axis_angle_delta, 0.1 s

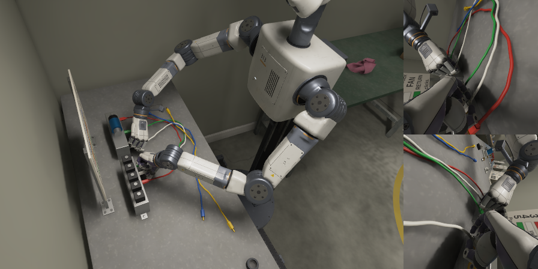R 612 -153 36, 49 1 -87, -2 100 0, 5, tips 18 32 106, 18 62 108, 6 43 73, -10 40 65, -22 39 59. L 609 -4 36, 51 10 -85, -1 99 11, 4, tips 17 -33 107, 18 -60 107, 7 -43 74, -10 -40 65, -21 -39 59. Base. Camera 716 612 1026, -32 -56 -76, -91 40 9

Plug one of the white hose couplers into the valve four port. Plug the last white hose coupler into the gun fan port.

right position: -0.1 -0.1 0.7; gripper: 0.9; thumb: 0.0 -0.3 0.1; index: 0.0 0.2 0.1; middle: 0.0 0.0 0.1; ring: 0.0 -0.1 0.0; little: 0.0 0.0 0.0
left position: 0.0 -0.2 0.8; rotation: 0.15 0.32 0.93 0.2; gripper: 1.0; thumb: 0.0 0.3 0.0; index: -0.2 -0.9 0.2; middle: -0.1 0.0 0.1; ring: 0.0 0.0 0.0; little: 0.0 0.0 0.1
base: 0.0 0.0 0.0
